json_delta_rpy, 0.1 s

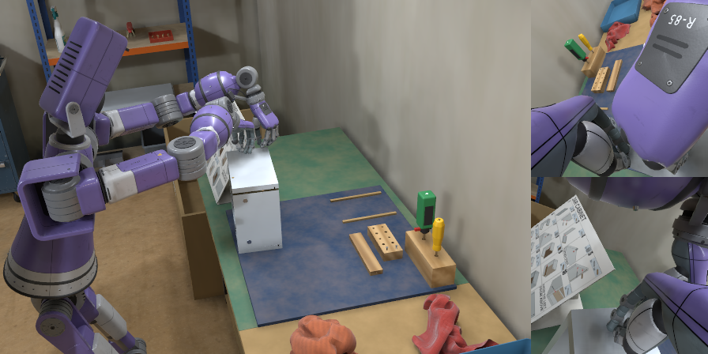R 518 261 1110, 4 4 -100, 68 73 6, 0, tips 14 47 119, 25 51 124, 4 48 125, -13 50 122. L 588 289 1111, -15 18 -97, -62 75 24, 0, tips 15 -39 125, 21 -55 125, 4 -54 125, -12 -55 121. Base. Camera 300 -1506 1999, 14 86 -49, 98 -20 -6

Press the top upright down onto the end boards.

{"right": {"thumb": {"thumb_x": -0.6, "thumb_y": -6.0, "thumb_z": 1.5}, "index": {"index_x": 0.5, "index_y": 2.4, "index_z": 1.6}, "middle": {"middle_x": -0.7, "middle_y": 2.2, "middle_z": 1.2}}}
